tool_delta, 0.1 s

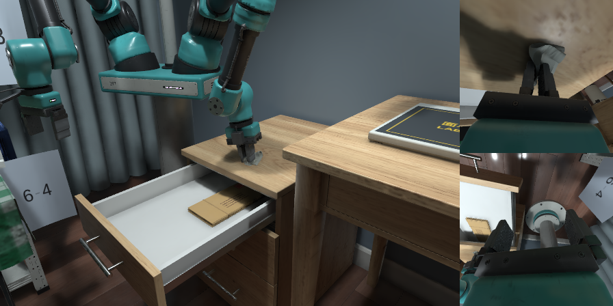R -486 260 775, 0 100 0, -91 0 42, 94. L 43 396 876, 17 98 -9, 88 -19 -44, 11. Camera 1011, -1 40 92, 100 3 0

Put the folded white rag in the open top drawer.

R500500500 L501502504495500501498
